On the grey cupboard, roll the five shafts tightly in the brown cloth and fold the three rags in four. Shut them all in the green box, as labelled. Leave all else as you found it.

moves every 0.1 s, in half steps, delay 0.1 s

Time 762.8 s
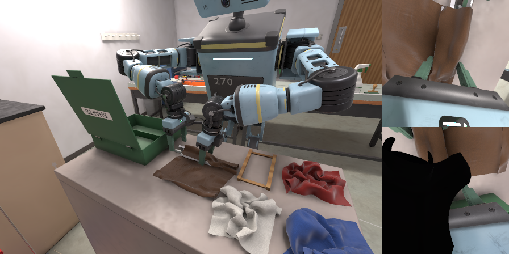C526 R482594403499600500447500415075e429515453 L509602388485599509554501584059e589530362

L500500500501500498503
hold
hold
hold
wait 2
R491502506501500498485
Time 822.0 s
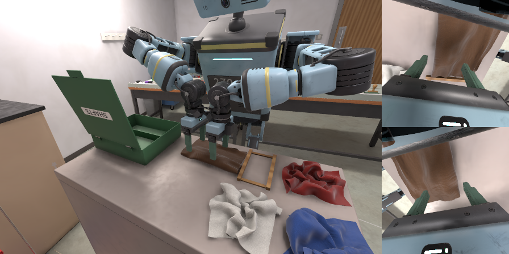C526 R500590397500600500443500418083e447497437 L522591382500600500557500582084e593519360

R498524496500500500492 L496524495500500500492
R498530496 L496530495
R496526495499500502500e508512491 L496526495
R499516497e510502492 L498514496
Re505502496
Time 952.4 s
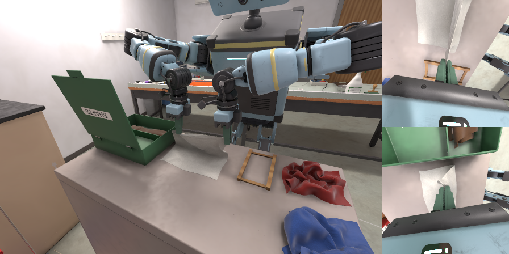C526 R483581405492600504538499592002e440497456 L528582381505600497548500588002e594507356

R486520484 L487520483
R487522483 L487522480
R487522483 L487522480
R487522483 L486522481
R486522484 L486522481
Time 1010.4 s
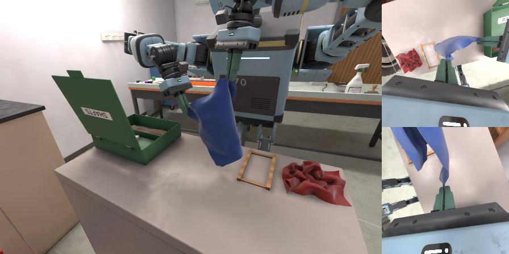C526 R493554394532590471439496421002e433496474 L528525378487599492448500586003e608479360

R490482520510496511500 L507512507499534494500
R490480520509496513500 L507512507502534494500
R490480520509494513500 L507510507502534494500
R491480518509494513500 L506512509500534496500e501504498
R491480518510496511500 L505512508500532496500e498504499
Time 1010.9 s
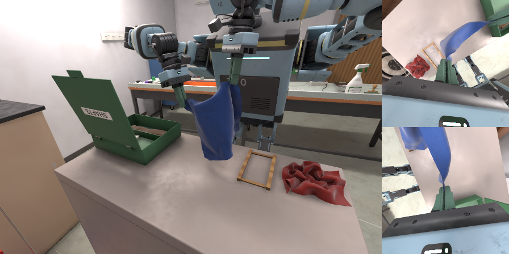C526 R491549400523595480443496418002e435491474 L530529380490599496479502598003e608483358

R494480517510496511500 L505510508500532496500
R495480516510496511500 L504512509500532496500
R495480516508496510500 L505512508500530496500
R495482516508494510500 L503512507500530496500
R495482516508494510500e510478495 L502512508500530496500
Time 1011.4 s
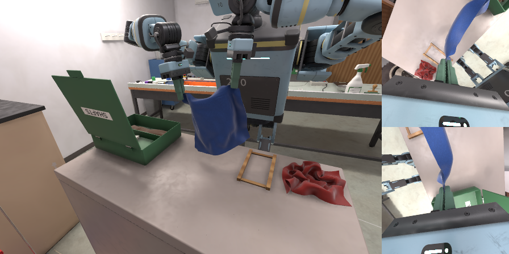C526 R489543404514598489447498415002e437486473 L531532382493600498509502600003e606486357

R496482514508496510500e510478495 L502512508500528496500
R497482512508496510500e510478495 L502510508500526496500
R497484512506496509500e509486494 L500510507500524496500
R498484511506496509500e508486495 L500510507499522497500
R498486511505498508500 L498510506499522497500
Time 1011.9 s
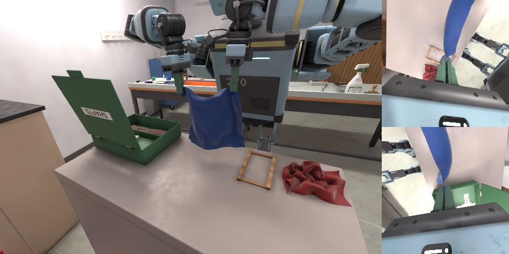C526 R488539408505600496450499413002e439481472 L531535385497600500533501594003e604489357

R499486509505498508500 L498508506499520497500
R499488509506498506500 L498506506499518497500
R498490506504498505500 L501506506499516497500
R501494503502498504500 L501504503
R502498501 L499502502501502498500
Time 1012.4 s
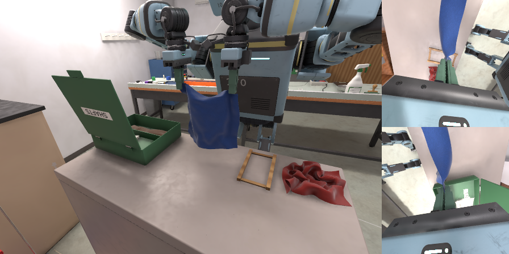C526 R488536410500600500452500412002e441478471 L531536386499600499547501588003e602490357

R500500500 L500500500
hold
hold
hold
R497500501 L503500499
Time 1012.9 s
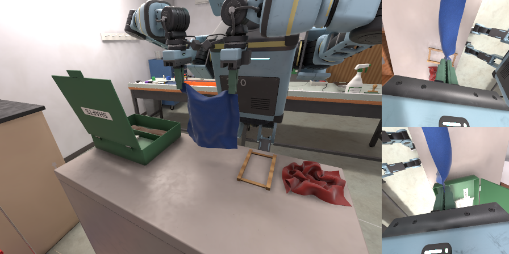C526 R488536410500600500452500412002e441478471 L531536386500600500547500588003e602490357

R496500502 L504500498
R496500502 L504500498
R494500501 L504500498
R494500501 L504500498
R496500502 L504500498
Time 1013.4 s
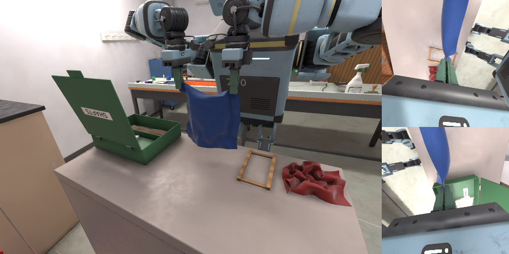C526 R487536410500600500452500412002e440479472 L532536385500600500547500588003e603491356

R496500502 L504500498
R496500502 L506500499
R496500502 L506500499
R496500502 L504500498
R496500502 L504500498
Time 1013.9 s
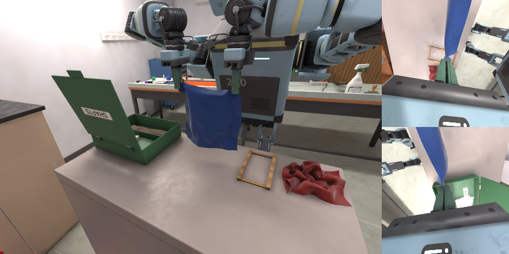C526 R486536411500600500452500412002e440479472 L533536385500600500547500588003e604491356

R494500501 L504500498
R494498501 L504500498
R496500502 L505500496
R496500502 L505500496
R496500502501498498500 L504500498
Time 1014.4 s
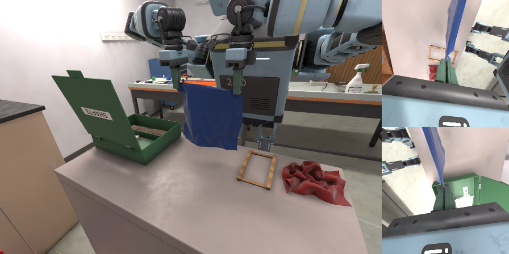C526 R484536411500600500452500412002e439480474 L535536384500600500547500588003e606491356

R500500500500500500500 L500500500
hold
hold
hold
hold
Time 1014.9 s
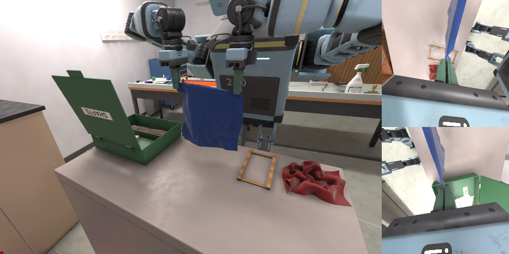C526 R484536411500600500452500412002e439480474 L535536384500600500547500588003e606491356

hold
hold
hold
hold
hold
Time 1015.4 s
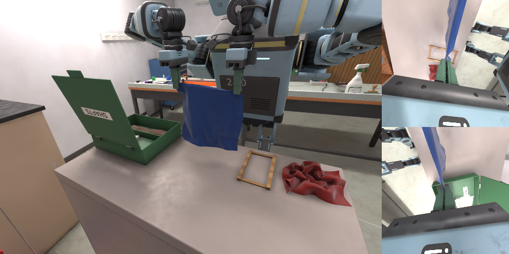C526 R484536411500600500452500412002e439480474 L535536384500600500547500588003e605491356

hold
hold
hold
hold
hold
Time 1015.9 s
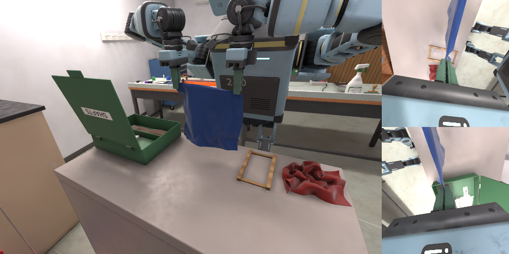C526 R484536411500600500452500412002e439480474 L535536384500600500547500588003e605491356

hold
hold
hold
L502500501
R505506508501498498500 L504506509
R509512515 L507512516
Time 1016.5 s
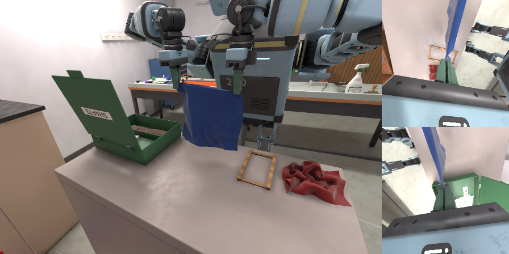C526 R485536412500600500452500412002e439480474 L535537384500600500547500588003e606491356

R513516517 L509516520500502500500
R511516516 L510516518
R505516510 L505516510
R502516504 L501516503
R500516500 L499516502
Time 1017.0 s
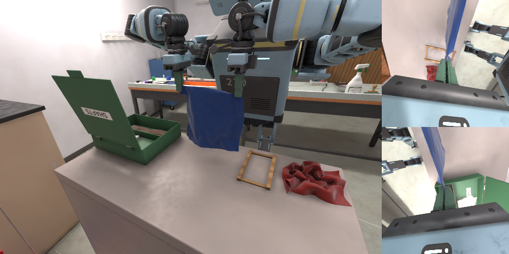C526 R487540415501600500453500412002e438482475 L537541388500600500548500588003e606493355

R499516497 L498516499
R497516493 L495516492
R493518489 L494518487
R491518485 L492518483
R490518482 L490518482
